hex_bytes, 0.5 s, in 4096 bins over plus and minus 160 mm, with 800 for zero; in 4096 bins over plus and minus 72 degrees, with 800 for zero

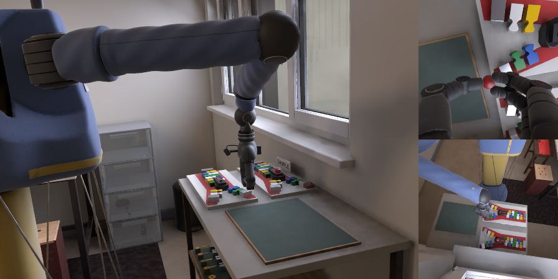R 114 466 1282, 1 100 0, 1 0 100, 13, tips 0 -20 158, 15 15 161, -15 15 160. Camera 537, -2 21 98, 100 7 0

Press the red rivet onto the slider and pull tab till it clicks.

BE1D167B1800800800FFF800800800800800800800800800
